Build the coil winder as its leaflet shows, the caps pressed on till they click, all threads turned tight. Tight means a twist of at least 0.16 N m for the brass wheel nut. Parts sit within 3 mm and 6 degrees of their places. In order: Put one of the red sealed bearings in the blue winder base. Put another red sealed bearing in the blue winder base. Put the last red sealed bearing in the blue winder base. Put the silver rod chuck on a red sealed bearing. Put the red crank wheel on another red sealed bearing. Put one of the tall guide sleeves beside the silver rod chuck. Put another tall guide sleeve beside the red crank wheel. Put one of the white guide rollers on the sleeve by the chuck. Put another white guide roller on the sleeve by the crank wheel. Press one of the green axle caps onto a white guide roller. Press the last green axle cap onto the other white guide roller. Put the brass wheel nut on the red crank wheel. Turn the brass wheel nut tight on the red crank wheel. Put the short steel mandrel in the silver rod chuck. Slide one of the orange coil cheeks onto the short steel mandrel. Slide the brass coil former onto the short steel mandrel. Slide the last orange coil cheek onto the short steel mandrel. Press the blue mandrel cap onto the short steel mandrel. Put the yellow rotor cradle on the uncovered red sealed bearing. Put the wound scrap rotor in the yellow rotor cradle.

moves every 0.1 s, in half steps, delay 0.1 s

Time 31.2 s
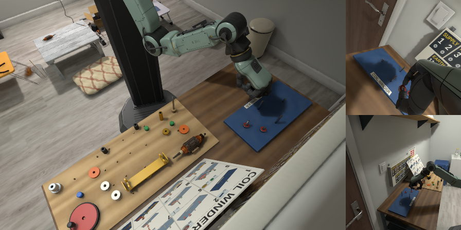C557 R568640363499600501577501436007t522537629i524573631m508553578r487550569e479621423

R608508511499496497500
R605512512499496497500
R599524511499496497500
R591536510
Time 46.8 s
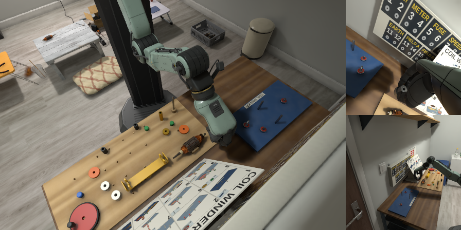C557 R530641322501600499556499417013t520540648i530571649m507573650r487552567e467621410

R604498529498494499500
R603500531
R603500531501496498500
R602504528501496498500
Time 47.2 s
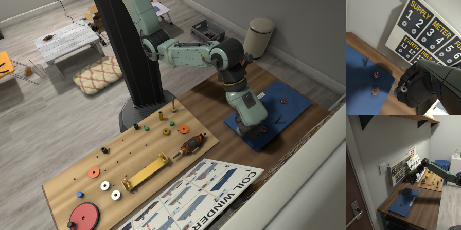C557 R556641329500600499558499419013t520540648i530571649m508573650r487552567e478617410

R596508526499496497500
R578516521
R556522518
R531524510
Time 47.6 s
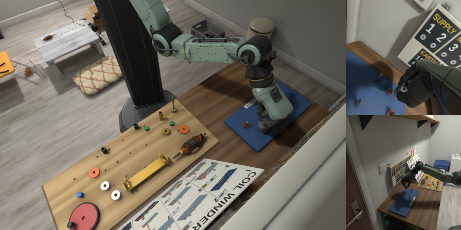C557 R576644335501600499560499420013t520540648i530571649m508573650r487552567e489612409

R512524503
R503514499
Rt499511497i499495499m500492497
R498500499500498500500
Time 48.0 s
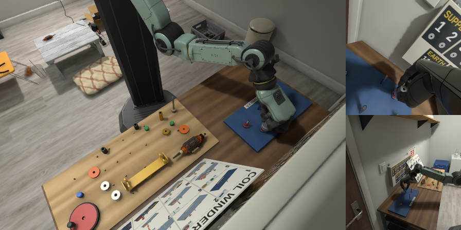C557 R579648335501600499560498420013t520540648i530571649m508573650r487552567e491611410

hold
Rt499512497i499495498
hold
R499502502
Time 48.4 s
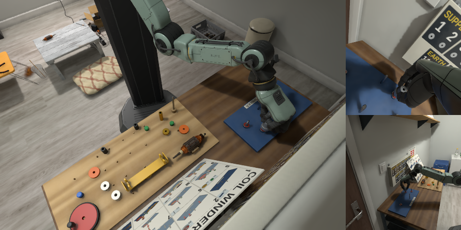C557 R579648335501600499561498421014t519539649i530571650m508573650r487552567e491611410

R500506504
R501508503501500498500
R500508500
R498510499
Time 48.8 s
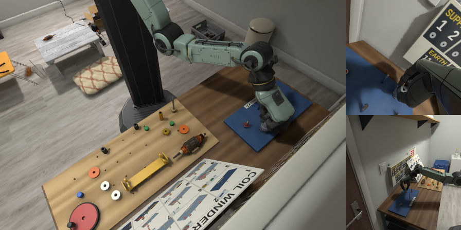C557 R579649336502600499561498421014t519539649i530571649m508573650r487552567e490611410

R500510500
R500508500
R500508500
R500508500
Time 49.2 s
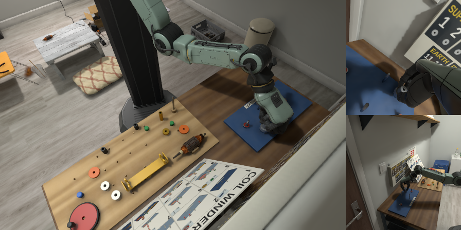C557 R579651336502600499561498421014t519539649i530571649m508573650r487552567e490612410

R500508500
hold
hold
R498502499t501510497i499496499m500494497
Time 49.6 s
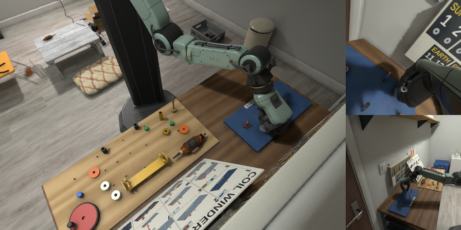C557 R579652336502600499561498421014t519539649i530571649m508573650r487552567e490612410

Rt500504499i500499500m500498499
Rt500499500i500501500m500501500
hold
Rt500499500i500501500m500501500
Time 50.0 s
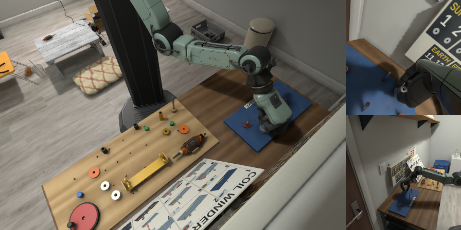C557 R579652336502600499561498421017t519537649i531572650m508574650r487552567e490612411

Rt500499500m500501500
Rt500497500i500503500m500503500
Rt500493500i500508500m500506500r500498503
Ri500510500m500507500r500497507
Ri500507500r500497508
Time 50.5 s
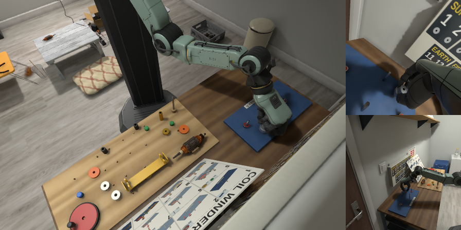C557 R579653336502600499561498421024t519533649i531576650m508578650r487551568e490612411

Rt501499500r500499507
Rr500500505
R500498500
R502490501r500500502
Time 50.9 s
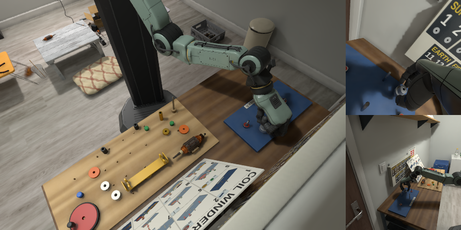C557 R579653336502600499561498421034t519530649i531583650m508583650r487549577e490612411

R502480501
R500472500
R500470500
R500480500
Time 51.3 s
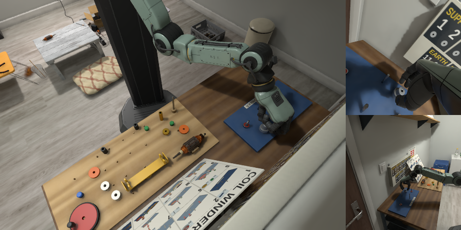C557 R579649336502600499561498421034t519530649i531583650m508583650r487549580e490611410

hold
hold
R485480495500502500500t500498500i500501500m501502500
R463462489500504500500t500495500i500505500m501505500
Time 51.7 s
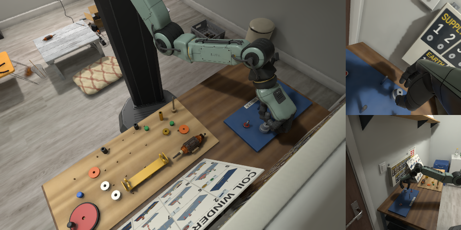C557 R579646336502600499561498421034t519530649i531583650m508583650r487549580e491611410

R433464482500504500500t500491500i500508500m500508500
R408478474502506501500t500490500i500510500m500510500
R396490471502508501500t500489500i500510500m500511500
R396498468501508503500t500489500i500511500m500511500
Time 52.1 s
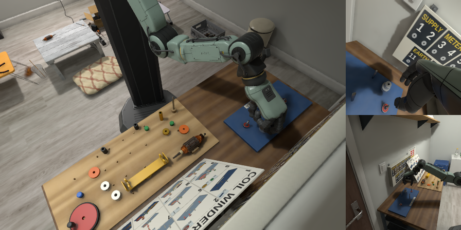C557 R565639332502600499558498418051t519521649i531591650m508591650r487549580e484614409

R396500468501510503500t500489500i500511500m500510500
R396500468502510501500t500489500i500511500m500510500
R395502464500510500500t500489500i500510500m500511500
R394502461501510503500t500489500i500510500m500511500
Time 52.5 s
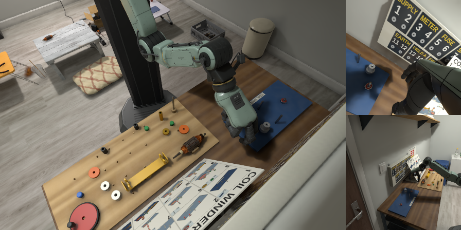C557 R542639325502600499552498415078t519508649i531605650m508605650r487549580e473619410

R396502462501510503500t500491500i500509500m500509500
R399500461499512502500
R400500459501512503500
R401502458501512503500
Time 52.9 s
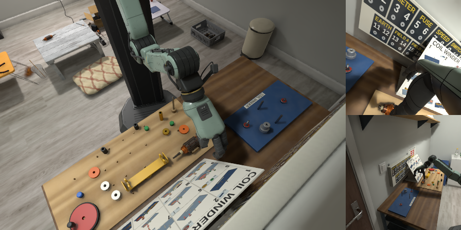C557 R519639317502600499545498411103t519495649i531618650m508617650r487549580e464621410

R401502453500512500500
R401500453500512500500
R402500454501512503500
R403502452501512503500
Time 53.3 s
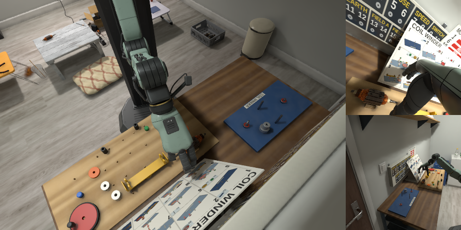C557 R496639307502600499537499407103t519495649i531618650m508617650r487549580e456621406

R405500448499512502500
R406498447499512502500
R406500447499512502500
R407500445499512502500
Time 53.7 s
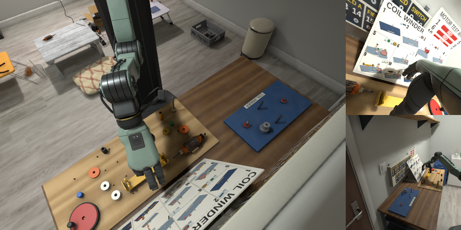C557 R474639295501600500528500404103t519495649i531618650m508617650r487549580e450619400

R407500445499510502500
R407500443499510502500
R411500440500510500500
R411500440500510500500
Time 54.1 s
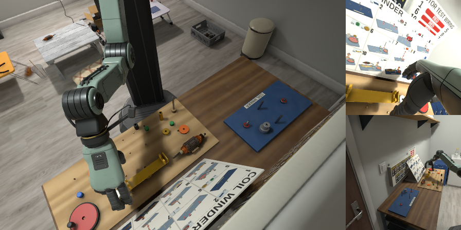C557 R453640283500600500520500402103t519495649i531618650m508617650r487549580e443614391

R410502438497510501500
R412504438497508501500
R423510444497508501500
R433516451499506502500
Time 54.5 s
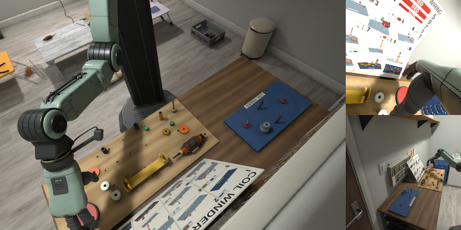C557 R433640269501600501513501401103t519495649i531618650m508617650r487549580e434605380

R454524467499504502500
R474526481
R492518494497502501500
R500506500
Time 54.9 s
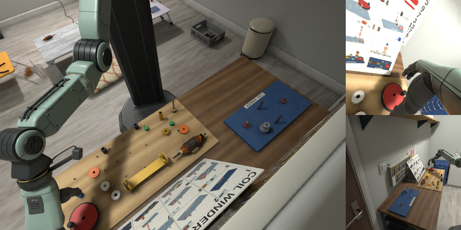C557 R422645261501600501510501401103t519495649i531618650m508618650r487549580e429598374

hold
hold
R500526500
R500550500
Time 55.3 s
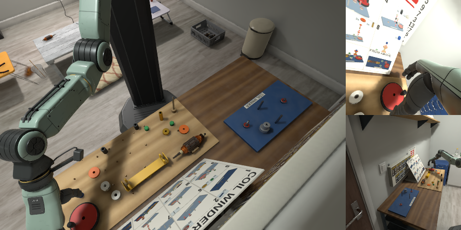C557 R422646261500600500509500400103t519495649i531618650m508618650r487549580e429599375

R500552500
R500542500
R500534500
R502524501
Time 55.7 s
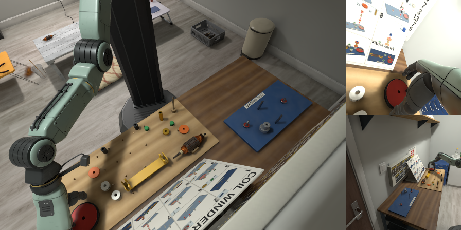C557 R421657261500600501509501400103t519495649i531618650m508618650r487549580e429599375

hold
R500502500
hold
hold
Ri500498500m500499500
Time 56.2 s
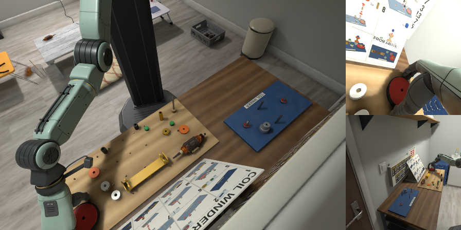C557 R422660261500600500509500400103t519495649i531618650m508618650r487549580e430599375

Rt500504500i500495500m500496500
Ri500495500
Ri500495500m500496500
Rt500503500i500495500m500496500
Rt500503500i500495500m500496500
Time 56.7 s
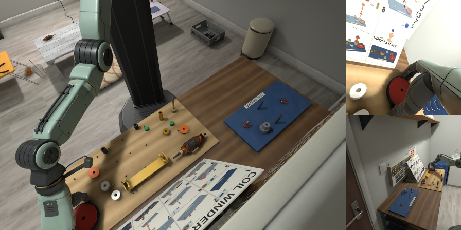C557 R422660261500600500509500400094t519499649i531611650m508613650r487549580e430599375

Rt500503500i500495500m500495500
Rt500503500i500499500m500495500
Rt500498500m500495500
Rt500499500i500499500m500500499
Rt501510500i500494500m500496499r500500499
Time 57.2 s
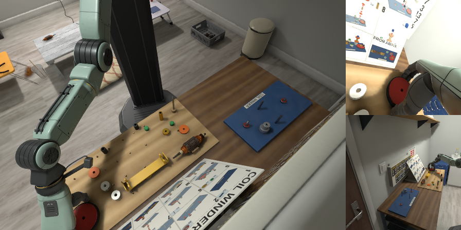C557 R422660261500600500509500400088t519500649i531608650m508608650r487549580e430599375

Rt501521500i499489500m500491499r500500496
R501496503t501527500i499486500m500487499
R500482500r500500496
R504466502t501527499i499484500m500485498r500500497
R513448510r500500497
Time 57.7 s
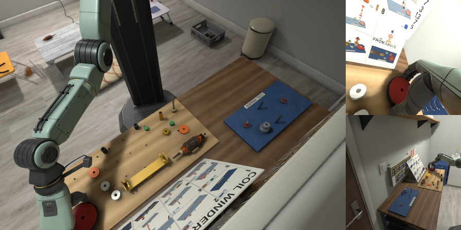C557 R422657261500600500509500400084t519503649i531607650m508606650r487549575e430599375

R527440522t502527499r500501497
R548448538
R567464554m500487499r500501497
R577480563
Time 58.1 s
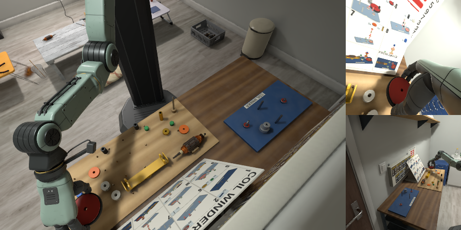C557 R430646268500600500509500400084t519503649i531606650m508606650r487550571e433604380

R580492564502502501500r500501497
R584498566
R585500564
R586500562
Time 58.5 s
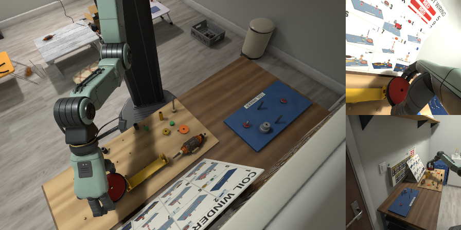C557 R447644282500600499508499400084t519503649i531606650m508606650r487551568e441614392

R586500562
R588502562
R589502560
R588500557503502499500
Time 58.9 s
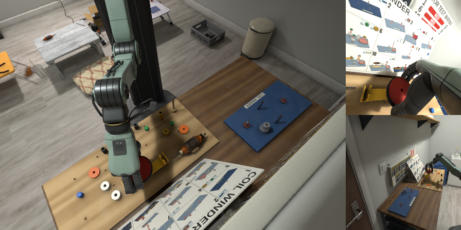C557 R467644296500600500508500400084t519503649i531606650m508606650r487551568e448620403

R589500555
R589500555
R590500553
R591498552
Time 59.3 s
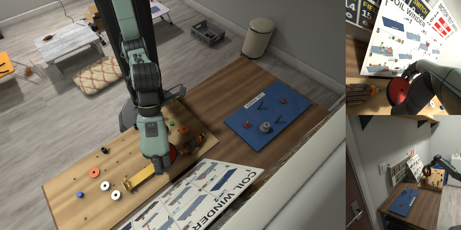C557 R487644308500600500507500400084t519503649i531606650m508606650r487551568e455623411

R593500551500500500500
R595500547
R593500546501500498500
R594498544
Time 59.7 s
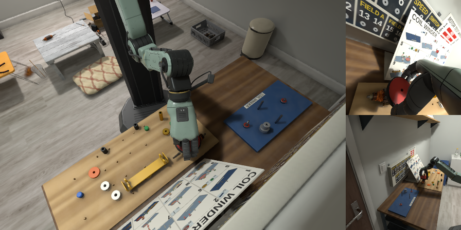C557 R508644319500600500506500400084t519503649i531606650m508606650r487551568e461624416

R595498543501502498500
R596500541
R597500539
R597498537
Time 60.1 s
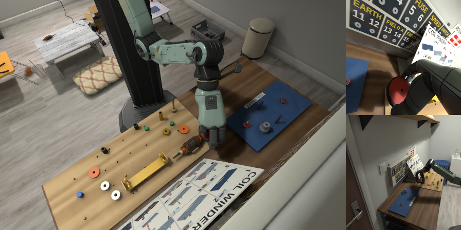C557 R529644329500600500505500400084t519503649i531606650m508606650r487551568e469623417

R597498534
R595500534
R593500533
R578502526500500500500
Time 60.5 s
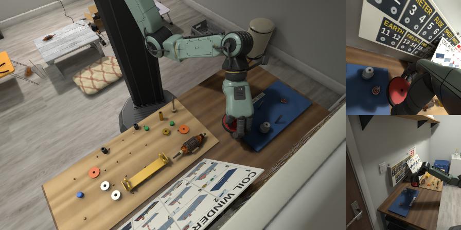C557 R551644336500600500505500400084t519503649i531606650m508606650r487551568e481619417

R559504519
R538508513
R523510508501500498500
R509508504
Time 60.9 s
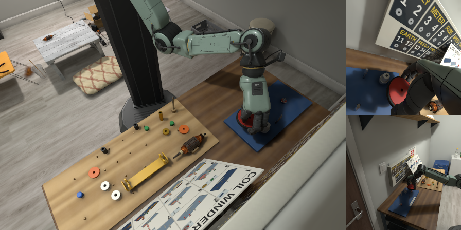C557 R563646340499600500505500400084t519503649i531606650m508606650r487551568e489615417

hold
hold
hold
R498502499
R498504499
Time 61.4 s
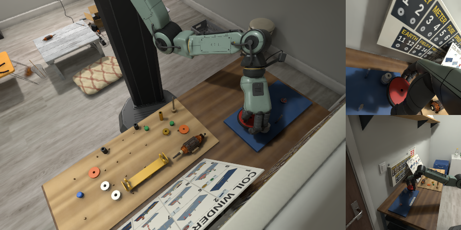C557 R564647341500600500505500400084t519503649i531606650m508606650r487551568e489614417

R498508499
R500510500
R500510500
R500508500
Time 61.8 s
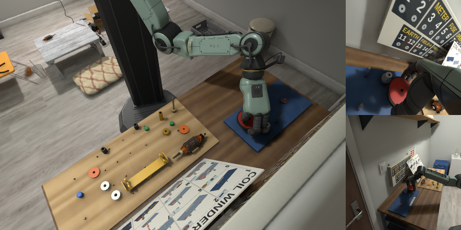C557 R563649340500600500505500400084t519503649i531606650m508606650r487551568e489615417

R500510500
R500510500
R498510499
R498510499
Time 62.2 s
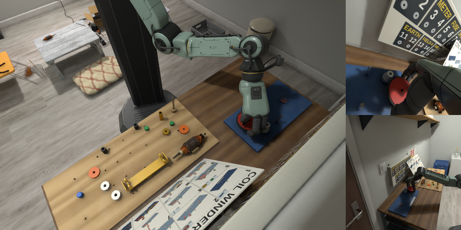C557 R564651340500600500505500400084t519503649i531606650m508606650r487551568e489615417

R500510500
R500510500
R500510500
R500510500
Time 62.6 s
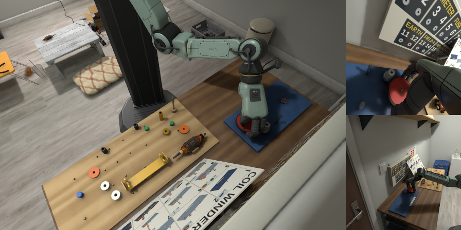C557 R563654340500600500505500400084t519503649i531606650m508606650r487551568e488615417

R500510500
R500510500
R500506500
R500502500
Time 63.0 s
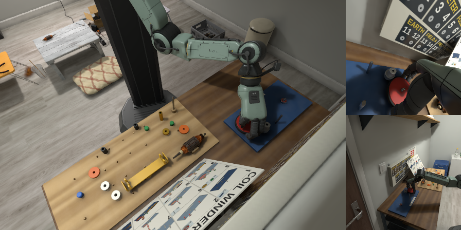C557 R563656340500600500505500400084t519503649i531606650m508606650r487551568e488616418

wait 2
Rt501515500i499492500m500493499
Rt500501500i500499500m500499500
Rt500499500i500501500m500501500
hold
Ri500501500m500501500
Rt500500501i500501500m500501500
Rt500496500i500505500m500505500
Rt500492500i500509500m500510500r500498505
Rt500494500m500508500r500497507
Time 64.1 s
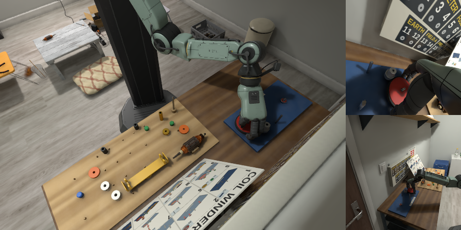C557 R563656340500600500505500400091t519499649i531610650m508609650r487551568e488616418

Rt500499500r500498508
R500496500t500503500r500500506
R500486500r500501504
R500474500r500500503
